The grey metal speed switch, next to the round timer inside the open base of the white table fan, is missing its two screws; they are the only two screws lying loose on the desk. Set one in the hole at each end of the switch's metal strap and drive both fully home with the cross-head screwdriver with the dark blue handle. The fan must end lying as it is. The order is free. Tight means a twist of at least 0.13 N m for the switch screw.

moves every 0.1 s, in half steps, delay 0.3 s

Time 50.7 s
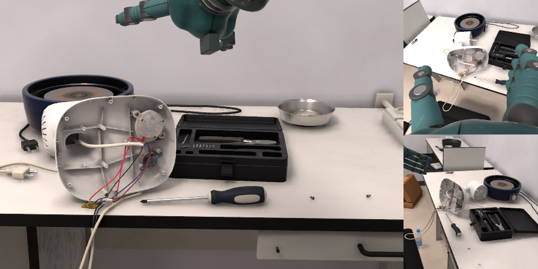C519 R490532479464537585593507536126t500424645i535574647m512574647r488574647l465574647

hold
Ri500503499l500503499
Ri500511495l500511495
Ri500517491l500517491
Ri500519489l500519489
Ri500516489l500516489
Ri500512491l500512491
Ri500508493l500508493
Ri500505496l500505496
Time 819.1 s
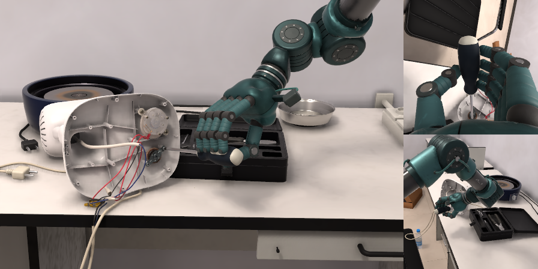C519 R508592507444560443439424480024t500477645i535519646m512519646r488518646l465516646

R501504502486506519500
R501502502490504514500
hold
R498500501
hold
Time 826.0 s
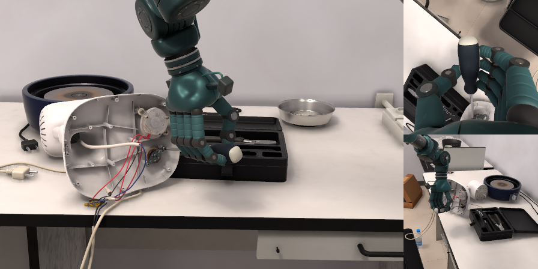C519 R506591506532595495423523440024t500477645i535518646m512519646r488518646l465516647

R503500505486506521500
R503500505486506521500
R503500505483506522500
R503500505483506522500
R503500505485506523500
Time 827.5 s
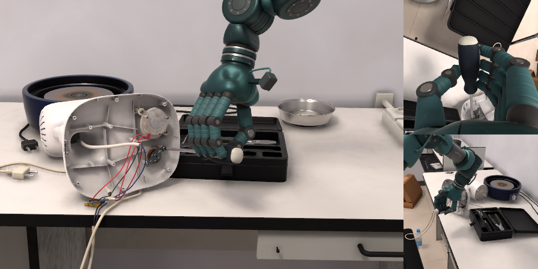C519 R508592507478588458420459456024t500477645i535518646m512519646r488518646l465516647

R503502505484506520500
R501504502484506520500
R501504502486508521500
R503504503485508523500
R501504504485506523500
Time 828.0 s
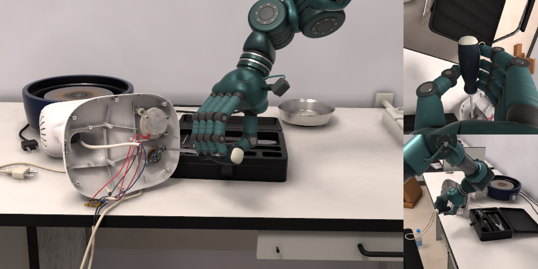C519 R508592507460575448428439467024t500477645i535519646m512519646r488518646l465516647

R503502505486506521500
R503504505484506520500
R501504502484506520500
R501504502486506521500
R501504502486506521500
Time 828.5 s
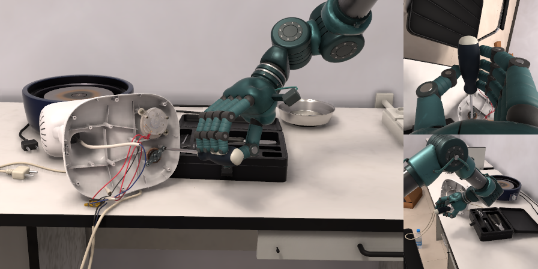C519 R509592508445562443438425478024t500477645i535519646m512519646r488518646l465516647

R501504502486506521500
R501502502490504514500
hold
hold
hold
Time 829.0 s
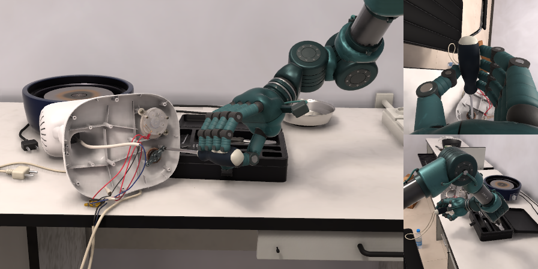C519 R509593508434544440451414491024t500477645i535519646m512519646r488518646l465516647

R500500500
R501500496
R502500494
R501498496501500498500
R501496498507496490500
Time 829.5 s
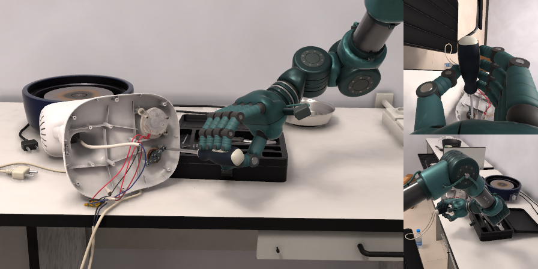C519 R509593507433543439451413492024t500477645i535519646m512519646r488518646l465516647

R499496498516494480500
R497494497520492472500
R496494499521492470500
R496494501523492471500
R496494499523492471500
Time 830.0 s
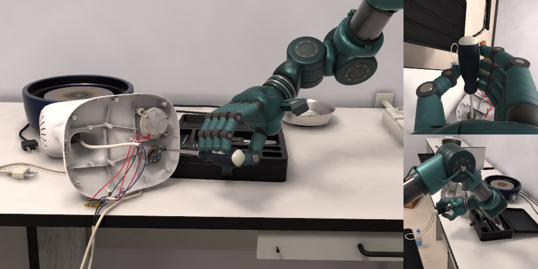C519 R509593507441556442442421483024t500477645i535518646m512519646r488518646l465516647

R497494497521490470500
R494494498520492472500
R494494498522492473500
R496496499523492471500
R495496496521492470500
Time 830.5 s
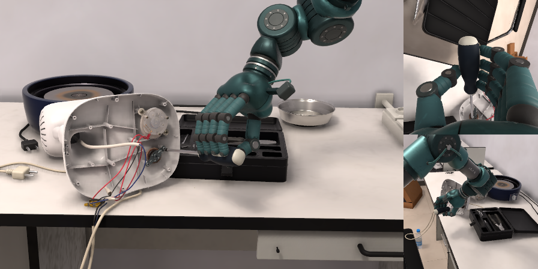C519 R508592506465580452425445464024t500477645i535518646m512519646r488518646l465516647

R495496496521492470500
R495496496521490470500
R495498496523490471500
R495498496523492471500
R495498496521492470500
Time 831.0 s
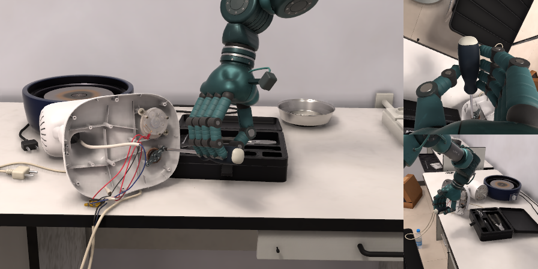C519 R508591506488593464418471451024t500477645i535518646m512519646r488518646l465516647

R493500496521492470500
R493500496523492471500
R495500496523490471500
R495500496523490471500
R493502496523490471500
